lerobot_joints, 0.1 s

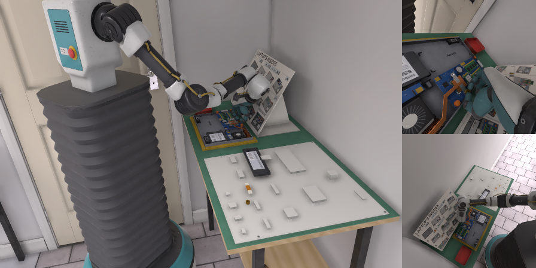R joints 16 30 79 67 -87 -76, 444 -334 21, 2 3 -100, 31 95 4, 1, tips 17 35 106, 19 58 108, 7 44 64, -10 41 57, -21 40 52. Torso joints 436. Base. Camera -641 -1068 642, 66 59 -46, 64 -77 -7
{"j1.pos": 16.4, "j2.pos": 30.5, "j3.pos": 79.5, "j4.pos": 67.1, "j5.pos": -87.2, "j6.pos": -75.8, "grip.pos": 1, "thumb_x.pos": 16.9, "thumb_y.pos": 35.2, "thumb_z.pos": 106.0, "index_x.pos": 19.1, "index_y.pos": 57.5, "index_z.pos": 108.0, "middle_x.pos": 6.8, "middle_y.pos": 43.8, "middle_z.pos": 64.4, "ring_x.pos": -9.5, "ring_y.pos": 41.2, "ring_z.pos": 57.5, "little_x.pos": -21.3, "little_y.pos": 40.5, "little_z.pos": 51.8, "t1.pos": 435.9, "forward.pos": 0.0, "left.pos": 0.0, "turn_left.pos": 0.0}

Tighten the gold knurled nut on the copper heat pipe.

{"j1.pos": 7.9, "j2.pos": 32.2, "j3.pos": 89.4, "j4.pos": 63.3, "j5.pos": -73.3, "j6.pos": -55.2, "grip.pos": 0, "thumb_x.pos": 19.4, "thumb_y.pos": 49.0, "thumb_z.pos": 98.6, "index_x.pos": 21.4, "index_y.pos": 43.2, "index_z.pos": 99.1, "middle_x.pos": 6.8, "middle_y.pos": 44.3, "middle_z.pos": 63.4, "ring_x.pos": -10.5, "ring_y.pos": 42.1, "ring_z.pos": 56.6, "little_x.pos": -20.9, "little_y.pos": 40.6, "little_z.pos": 51.6, "t1.pos": 435.8, "forward.pos": 0.1, "left.pos": 0.0, "turn_left.pos": 0.0}
